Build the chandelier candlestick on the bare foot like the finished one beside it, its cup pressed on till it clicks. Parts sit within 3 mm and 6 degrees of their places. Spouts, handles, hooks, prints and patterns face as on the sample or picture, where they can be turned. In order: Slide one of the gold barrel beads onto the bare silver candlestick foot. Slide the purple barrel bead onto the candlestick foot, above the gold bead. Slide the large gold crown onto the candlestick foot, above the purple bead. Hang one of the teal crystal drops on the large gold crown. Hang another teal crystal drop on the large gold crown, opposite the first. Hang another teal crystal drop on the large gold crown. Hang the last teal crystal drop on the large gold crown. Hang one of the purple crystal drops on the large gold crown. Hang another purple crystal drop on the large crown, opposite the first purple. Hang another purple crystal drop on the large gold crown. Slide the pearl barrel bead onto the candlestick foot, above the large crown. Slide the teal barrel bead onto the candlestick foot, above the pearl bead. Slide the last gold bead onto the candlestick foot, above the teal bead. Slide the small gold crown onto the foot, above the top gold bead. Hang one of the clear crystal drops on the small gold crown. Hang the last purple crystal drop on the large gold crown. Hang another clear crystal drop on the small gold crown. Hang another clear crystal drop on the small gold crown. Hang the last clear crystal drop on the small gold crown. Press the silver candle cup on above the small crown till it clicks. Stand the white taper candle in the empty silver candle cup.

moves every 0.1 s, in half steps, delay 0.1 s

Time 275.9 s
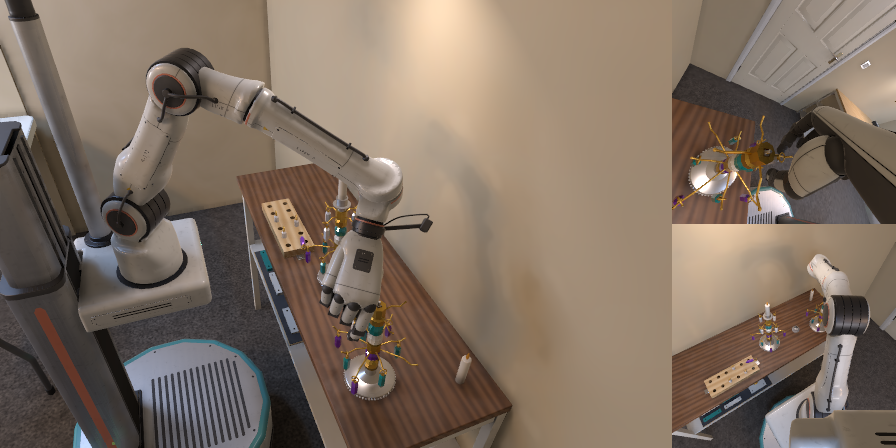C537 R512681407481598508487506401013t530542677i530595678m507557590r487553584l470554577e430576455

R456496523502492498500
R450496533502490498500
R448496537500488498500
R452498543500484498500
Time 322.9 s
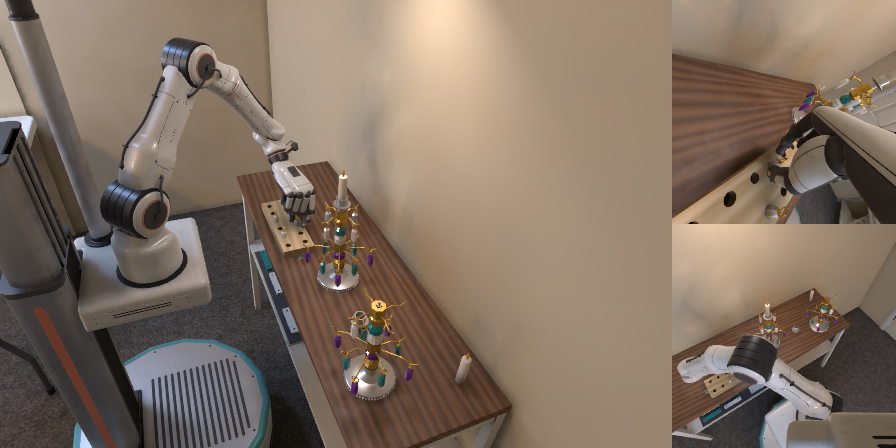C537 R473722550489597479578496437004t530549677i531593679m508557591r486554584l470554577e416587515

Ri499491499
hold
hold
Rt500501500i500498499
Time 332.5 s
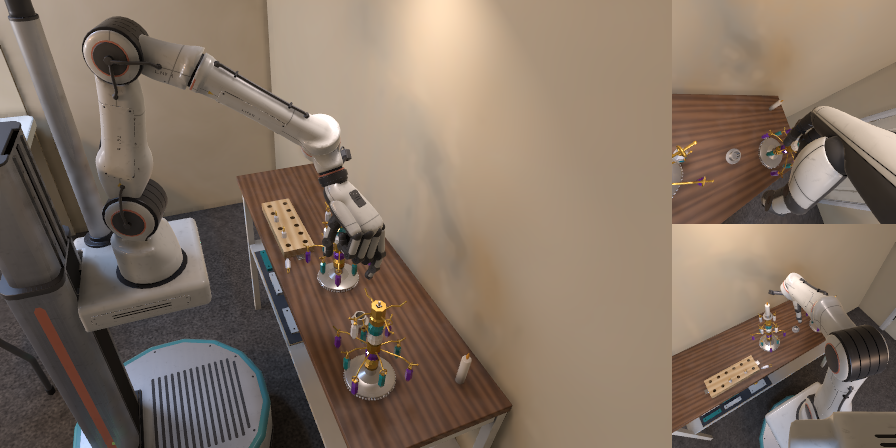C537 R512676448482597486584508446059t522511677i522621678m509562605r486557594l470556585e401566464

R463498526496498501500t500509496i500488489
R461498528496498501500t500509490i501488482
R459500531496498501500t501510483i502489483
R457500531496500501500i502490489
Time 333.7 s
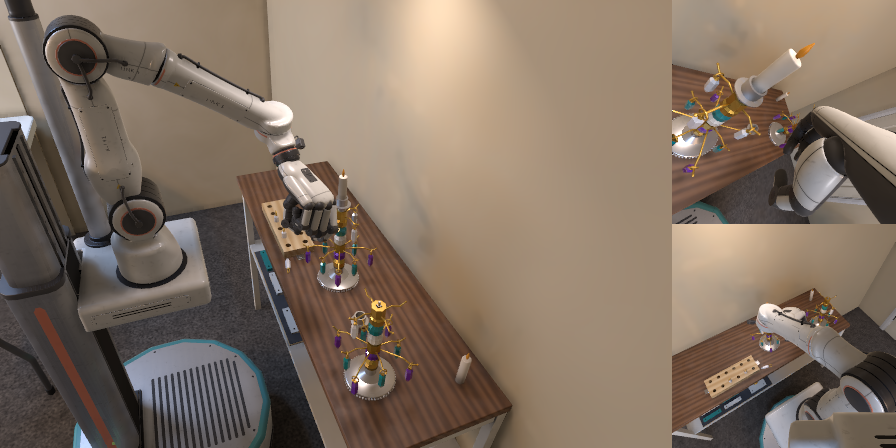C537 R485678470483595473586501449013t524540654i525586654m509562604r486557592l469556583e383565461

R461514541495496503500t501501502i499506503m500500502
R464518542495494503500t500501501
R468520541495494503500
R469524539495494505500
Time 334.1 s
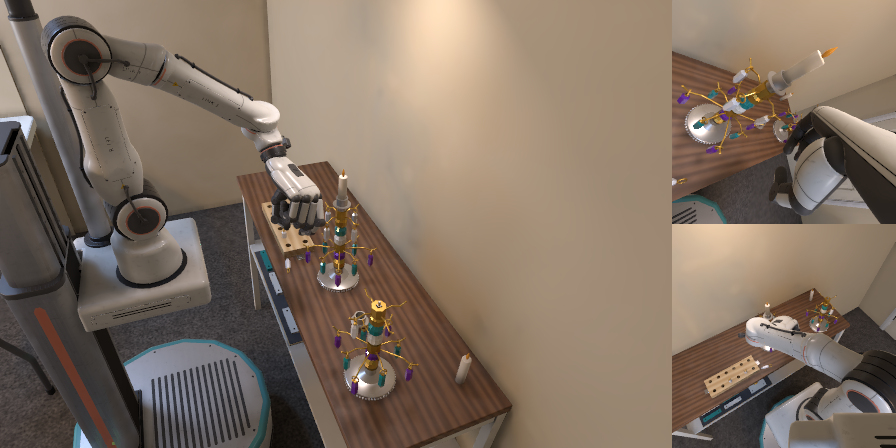C537 R477681479484593467588498453013t524542655i525591657m509562605r486557594l470556584e384565460

R474526540495494505500
R476528540496492503500
R480530541496492503500
R481534539497492505500
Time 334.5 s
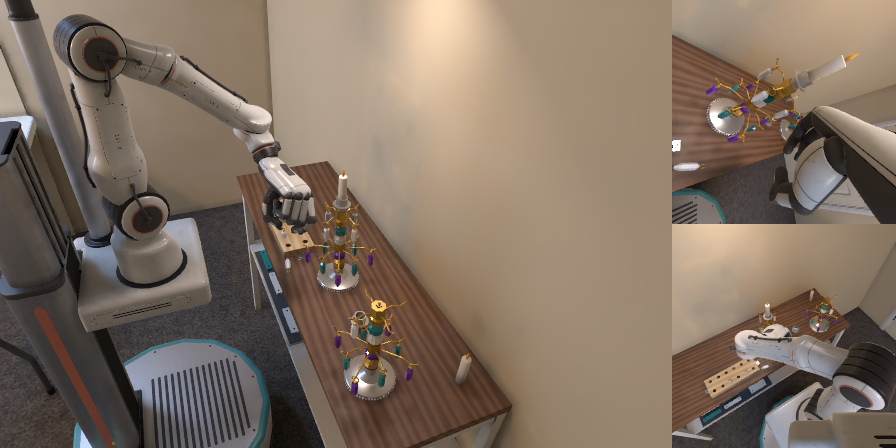C537 R471686487485591462591497458013t524542655i525591657m509562605r486557594l470556584e388565463

R485536536497490505500
R486538533496488503500
R488538531496488503500
R490540531498488502500
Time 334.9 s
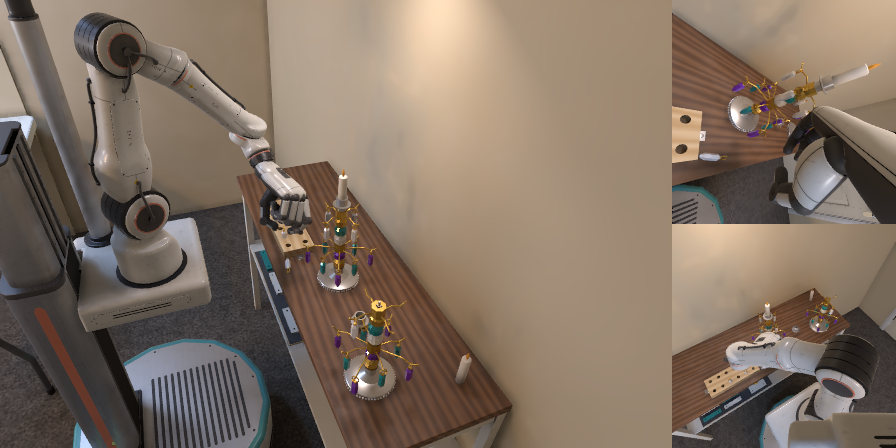C537 R468694495486589457594498465013t524542655i525591657m509562605r486557594l470556584e395565471

R494542528498488502500
R497542523498488502500
R498542521498488500500
R500542518500488500500
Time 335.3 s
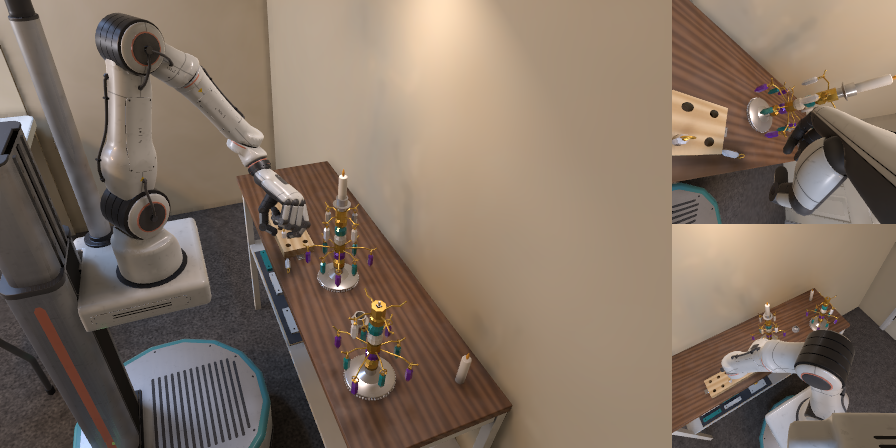C537 R467704501489588453597498474013t524542655i525591657m509562605r486557594l470556584e400567480

R501542516500488502500
R501544514500488502500
R504540509500488500500
R505538505500488500500
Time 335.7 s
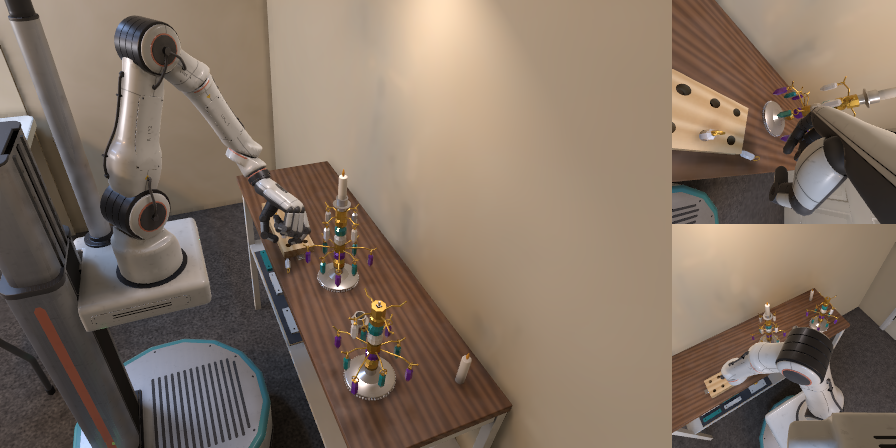C537 R467713505492587451599499483013t524542655i525591657m509562605r486557594l470556584e405570488

R505536503502490500500
R505534503502490500500
R506530501502490500500
R506526499502492500500
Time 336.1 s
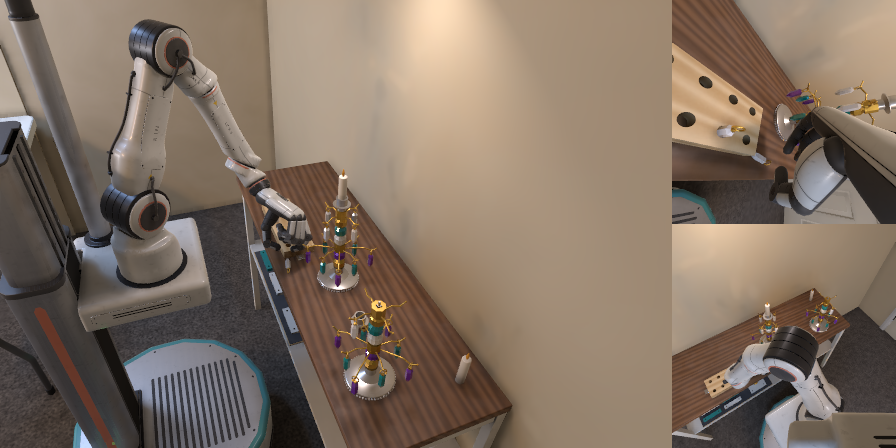C537 R469722506496587450600499491013t524542655i525591657m509562605r486557594l470556584e409573494

R505522497502494500500
R504518499502494500500
R504512497
R502506498500498500500
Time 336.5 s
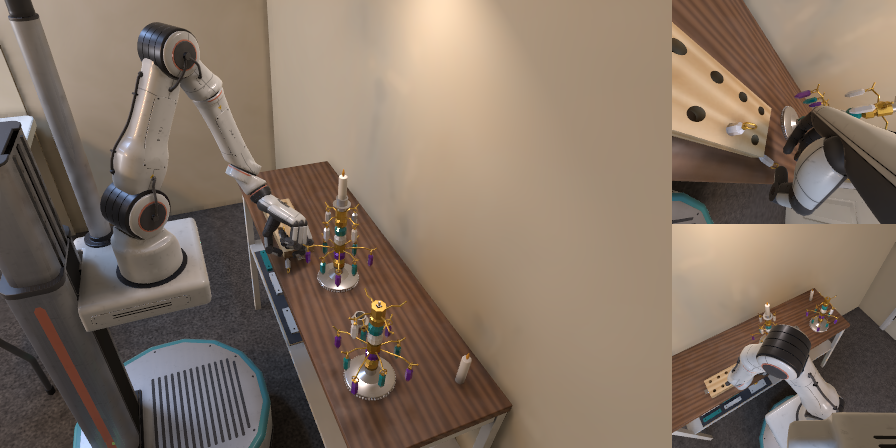C537 R470726506498587450600499496013t524542655i525591657m509562605r486557594l470556584e412575498

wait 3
R500500498
hold
hold
R500502498
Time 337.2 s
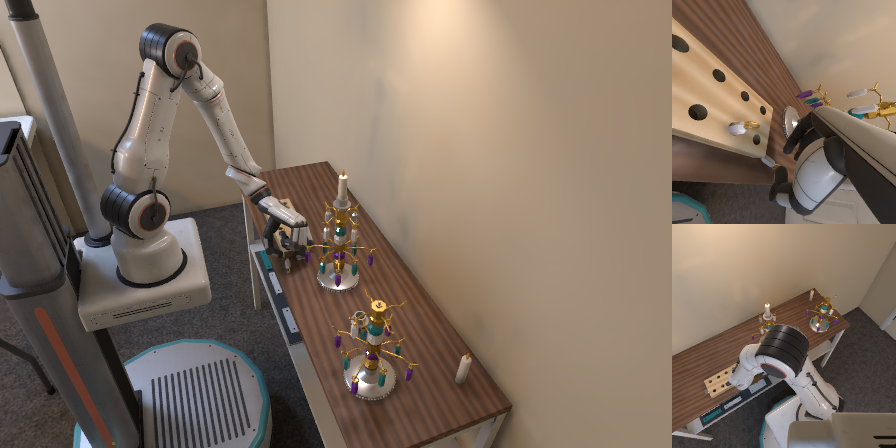C537 R470727506499587450600499496013t524542655i525591657m509562605r486557594l470556584e413576498

R499510496500498500500
R501520494
R501526494500498500500
R501528496502496500500
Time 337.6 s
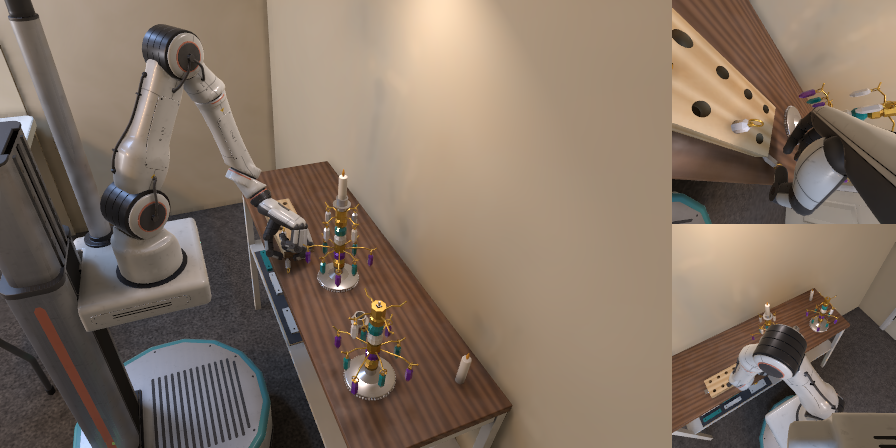C537 R470730505499587450600499497013t524542655i525591657m509562605r486557594l470556584e414577500

R499526496
R497520496
R500512498500500500500
R500506500
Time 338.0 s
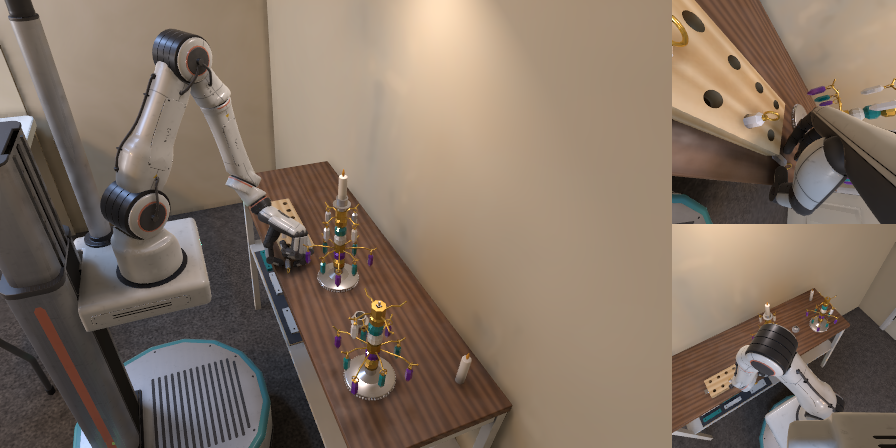C537 R470735505500587451600500499013t524542655i525591657m509562605r486557594l470556584e417580504

hold
hold
Rt501500500
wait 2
Rt501505500i501496500
hold
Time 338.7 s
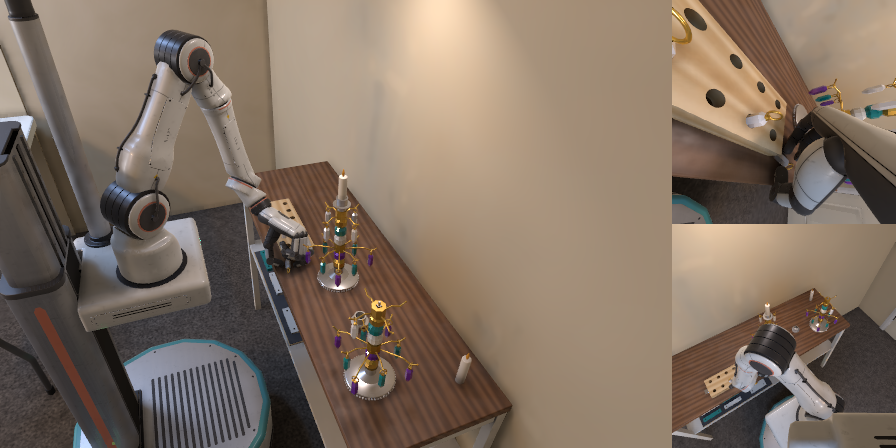C537 R470736505500587451600499499013t524542654i525591656m509562605r486557594l470556584e417580504

Ri500495500
Rt500502500i500496500
Rt500502500i500496500
Ri500496500
Rt500503501i500496501
Ri500496501
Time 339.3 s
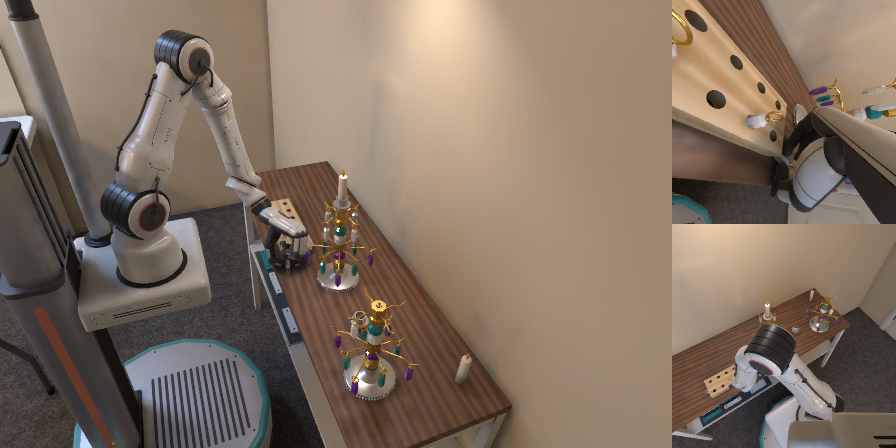C537 R470736505500587451600499499004t524548654i525586656m509561605r486557594l470556584e417580505

Rt500503500i500496501
Rt500504500i500495500
Rt500500499i500499499
Rt501501498i501497498m500500498r500500498l500500498
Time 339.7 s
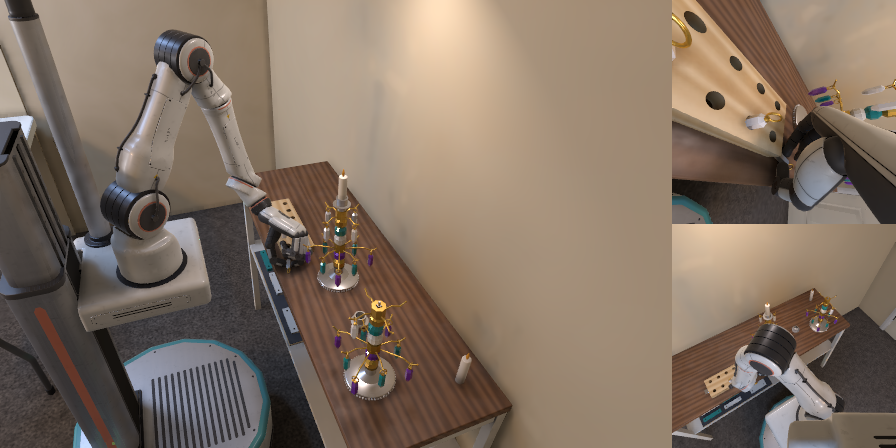C537 R471736505500587451600499499000t524551655i525583657m509561605r486557594l470556584e417580504

Rt501502498m500499495r500500496l500500496
Rr500500496l501500496
Rm500500495r500500496l501501496
Rm500500495r500500496l501501496
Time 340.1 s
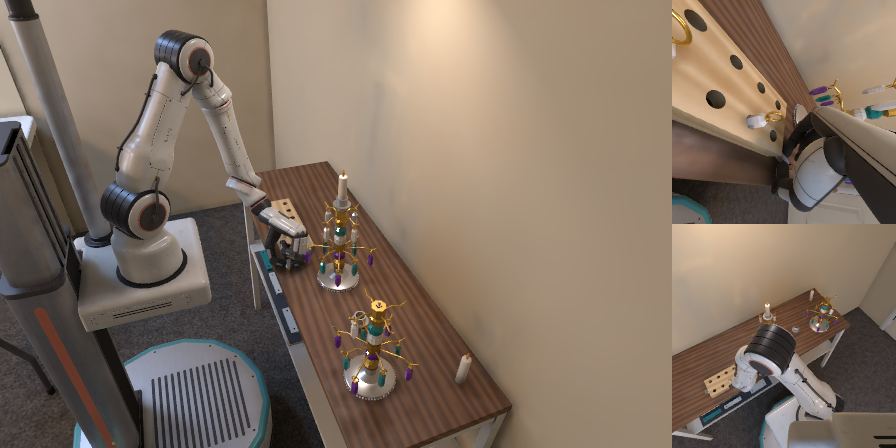C537 R470736505500587451600499499000t525551654i526583656m509561601r486557590l470556581e417580505

Rr500501496
Rm500500496r500501496l500501497
Rm500501496r500501496l500501497
hold
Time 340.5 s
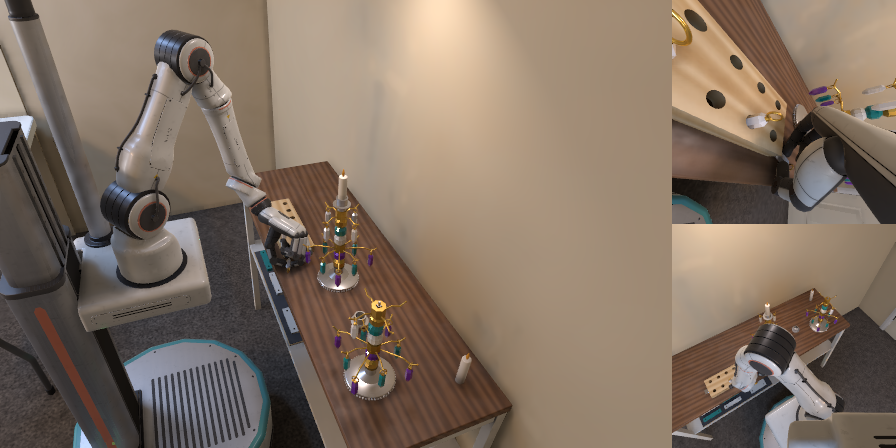C537 R470736505500587451600499499000t525551654i526583656m509561596r486557586l470557577e417580505

Rm500501497r499502498l500501498
hold
hold
Rm500501500r500501499
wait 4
R499500496
R499496496
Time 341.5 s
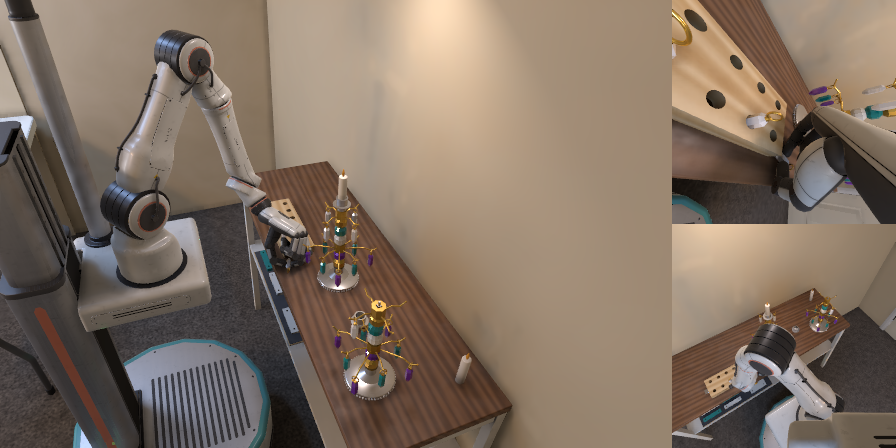C537 R470736505500587451600499499001t525551654i526583656m509563592r486560582l469559574e417580505

R498488498
R500482498t499501500i500498500l501500501
R500476498m500500502r500500502l501499502
R500470498m500499503r500499503l501499503
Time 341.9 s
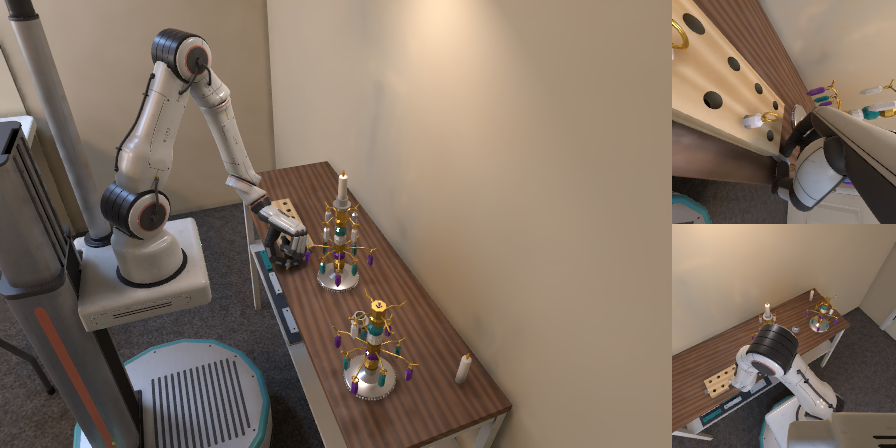C537 R470734505500587451600500499000t525551654i526582656m509563592r486560582l469559574e416579503

R500466498t500501500m500499504
R500464500i500498500
R506466509r500500501
R513468524500498500500i500498499l501499501
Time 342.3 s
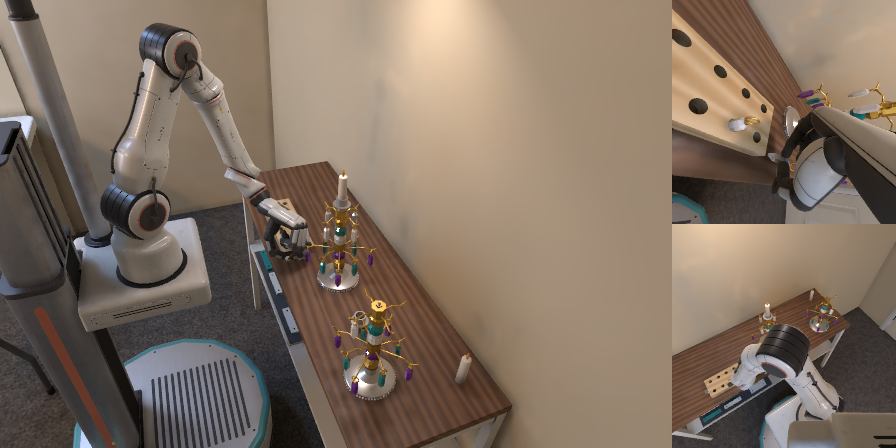C537 R470727505500587451600499499000t524552654i526581656m509562596r486559585l470558577e412575497

R523472540t500502500
R531478553500496502500
R538486568500494502500
R542492577500494502500m500500501
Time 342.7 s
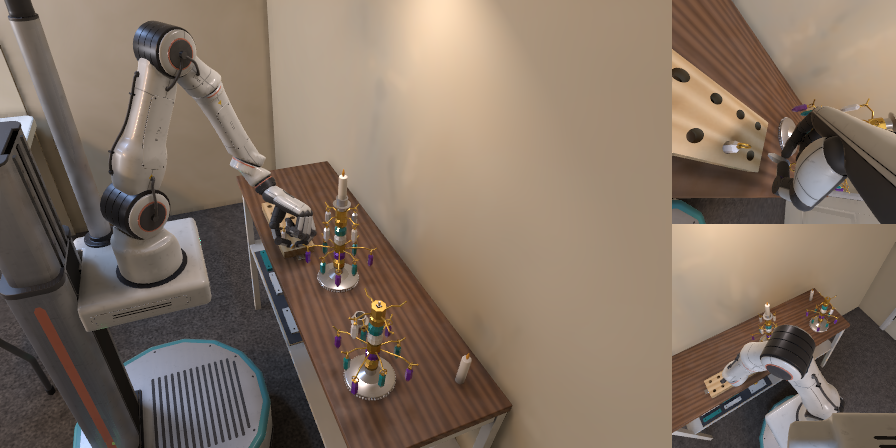C537 R475721513500587451600500501000t524552655i526581656m509562596r486559586l470557578e411574496

R544498585500494502500i500498499
R545504591500494500500
R544512593502492500500
R539518588502492500500
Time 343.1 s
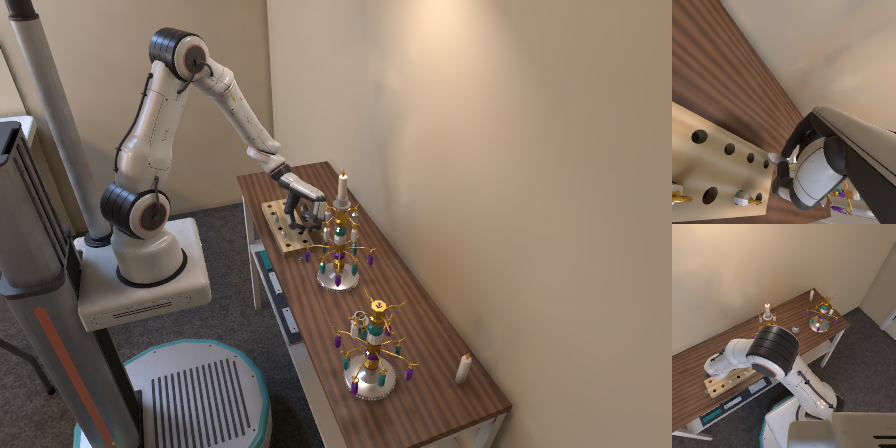C537 R485720532501587450600501505000t524552655i526581656m509562597r486559586l470557578e416580505

R533524581502492498500
R526528574502494498500i500497499
R518530558504494497500t501503499m500500499r500500499l500501499
R511528543503494495500m500501498r500501498
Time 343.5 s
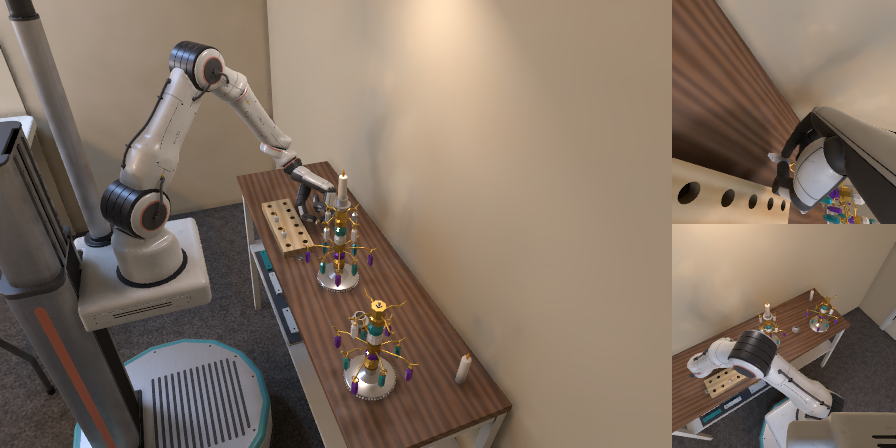C537 R492726550504586450600502510000t524552655i526581656m509562597r486559586l470557578e421590516

R503520524t501504498i501496498m500501497r499501497l500501498
R500510512t500503499m500501497
Rt500503498
Rt500502499i500497499
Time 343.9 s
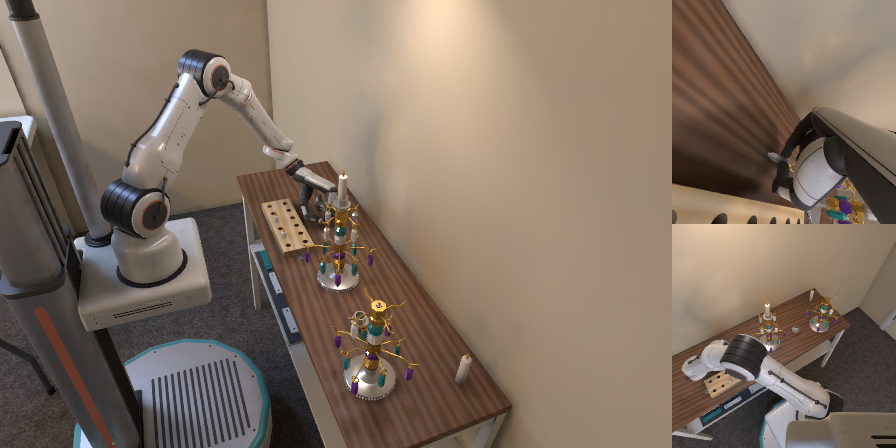C537 R494730557506586450599500512000t525552655i526581656m509563594r486559583l469558576e422595521

Ri500498499m500499502r500500501l501499501
R500498498m500499503r500500502
Rl501499502
hold
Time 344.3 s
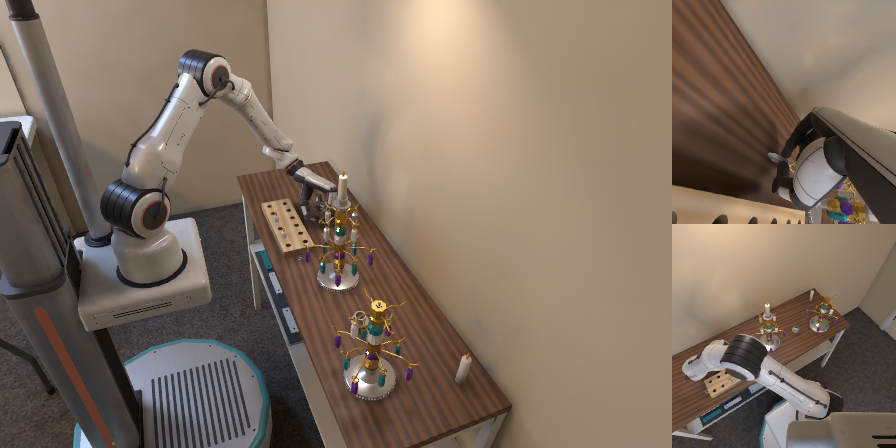C537 R494730557507587451599499512000t525552655i526581657m509562594r486559584l469557576e422595521

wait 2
R499498496
hold
R501498496
hold
